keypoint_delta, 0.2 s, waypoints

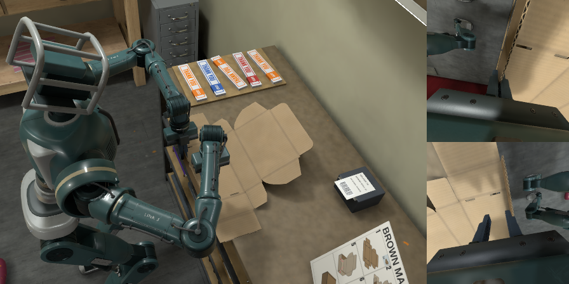R 39 1111 780, 1 100 1, -94 1 -35, 32. L -52 1178 919, 9 97 -22, 93 -1 36, 2. Base. Camera 2039, 4 77 64, 100 -5 0

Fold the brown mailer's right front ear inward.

R491499451470500490528500511 L501504501494500496502500500
